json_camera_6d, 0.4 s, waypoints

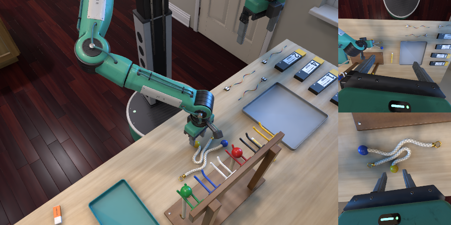R 107 99 1005, 1 60 80, -70 57 -43, 46. L 264 -242 796, 1 60 80, 86 -41 30, 110. Camera 1764, -1 -61 -80
{"right": {"position": [0.107, 0.099, 1.005], "rotation": [0.713, 0.557, -0.426, -0.701, 0.572, -0.426], "gripper": 0.046}, "left": {"position": [0.264, -0.242, 0.796], "rotation": [-0.512, -0.683, 0.521, 0.859, -0.412, 0.305], "gripper": 0.110}}

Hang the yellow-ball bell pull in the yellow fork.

{"right": {"position": [0.106, 0.125, 1.046], "rotation": [0.663, 0.593, -0.457, -0.749, 0.530, -0.398], "gripper": 0.046}, "left": {"position": [0.264, -0.242, 0.796], "rotation": [-0.512, -0.682, 0.521, 0.859, -0.412, 0.305], "gripper": 0.110}}
